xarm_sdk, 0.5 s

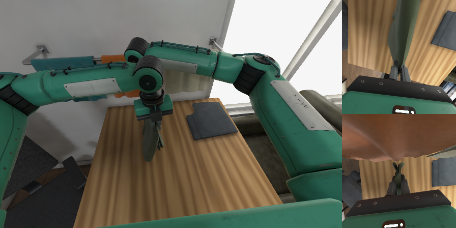R 651 61 1070, 27 3 -96, 18 -98 2, 11. L 441 16 1069, 0 0 -100, 18 -98 0, 8. Base. Head -6 46. Camera 138 -8 1445, 69 -7 -72, -10 -99 0
right.set_servo_cartesian([651.1, 61.3, 1069.9, 178.5, -15.9, 10.9])
right.set_gripper_position(84)
left.set_servo_cartesian([440.8, 15.5, 1068.6, -179.9, 0.0, 10.3])
left.set_gripper_position(64)
base.move(0.0, 0.0, 0.0)
head.move(-5.7, 45.8)

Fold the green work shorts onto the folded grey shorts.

right.set_servo_cartesian([650.4, 61.3, 1070.8, 178.5, -16.0, 10.9])
right.set_gripper_position(43)
left.set_servo_cartesian([439.9, 15.5, 1069.5, -179.9, -0.1, 10.4])
left.set_gripper_position(34)
base.move(14.8, -18.7, -0.6)
